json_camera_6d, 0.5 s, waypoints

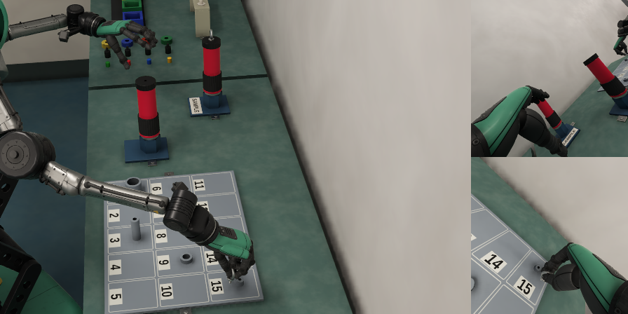R -7 237 1629, 0 82 57, 96 -15 22, 0, tips 15 43 124, 24 51 126, 6 54 125, -10 41 58, -21 41 52. L -274 -284 2193, 64 75 14, -63 41 67, 96, tips 15 12 123, 21 -106 124, 4 -106 125, -12 -107 122, -28 -104 102. Base. Camera 1184, 0 -82 -58
{"right": {"position": [-0.007, 0.237, 1.629], "rotation": [-0.264, -0.548, 0.794, 0.964, -0.153, 0.215], "gripper": 0.000, "thumb": [0.015, 0.043, 0.124], "index": [0.024, 0.051, 0.126], "middle": [0.006, 0.054, 0.125], "ring": [-0.010, 0.041, 0.058], "little": [-0.021, 0.041, 0.052]}, "left": {"position": [-0.274, -0.284, 2.193], "rotation": [-0.445, 0.516, -0.731, -0.625, 0.405, 0.667], "gripper": 0.096, "thumb": [0.015, 0.012, 0.123], "index": [0.021, -0.106, 0.124], "middle": [0.004, -0.106, 0.125], "ring": [-0.012, -0.107, 0.122], "little": [-0.028, -0.104, 0.102]}, "base": [0.000, 0.000, 0.000]}

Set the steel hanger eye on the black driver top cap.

{"right": {"position": [-0.041, 0.140, 1.664], "rotation": [-0.367, -0.525, 0.768, 0.930, -0.210, 0.301], "gripper": 0.000, "thumb": [0.017, 0.052, 0.121], "index": [0.022, 0.044, 0.123], "middle": [0.005, 0.049, 0.122], "ring": [-0.011, 0.042, 0.056], "little": [-0.021, 0.041, 0.051]}, "left": {"position": [-0.274, -0.284, 2.194], "rotation": [-0.445, 0.517, -0.731, -0.625, 0.405, 0.667], "gripper": 0.096, "thumb": [0.015, 0.012, 0.123], "index": [0.021, -0.106, 0.124], "middle": [0.004, -0.106, 0.125], "ring": [-0.012, -0.107, 0.122], "little": [-0.028, -0.104, 0.102]}, "base": [0.000, 0.000, 0.000]}
